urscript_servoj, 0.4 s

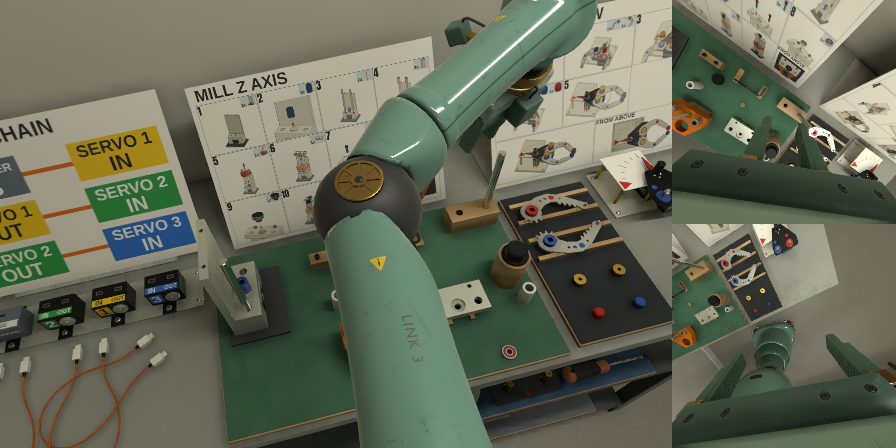R joints 140 41 -103 101 -99 124 -164, 423 -199 426, 0 0 -100, 0 -100 0, 110. L joints 99 15 -82 64 116 -119 -58, 619 125 251, 17 12 -98, 57 -83 -1, 34. Torso joints 326. Base. Camera 137 304 737, 58 5 -82, -2 -100 -7
servoj([2.4418, 0.7235, -1.7966, 1.7667, -1.7337, 2.1638, -2.8665]) # right
rq_move(0) # right
servoj([1.7270, 0.2671, -1.4382, 1.1253, 2.0288, -2.0819, -1.0045]) # left
rq_move(176) # left
set_torso([0.326])
set_base([0.000, 0.000, 0.0000])

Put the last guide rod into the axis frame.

servoj([2.4414, 0.7215, -1.7953, 1.7664, -1.7327, 2.1637, -2.8644]) # right
servoj([1.6591, 0.0779, -1.3904, 0.8720, 1.8623, -1.9569, -1.2625]) # left
set_base([0.000, 0.000, 0.0001])
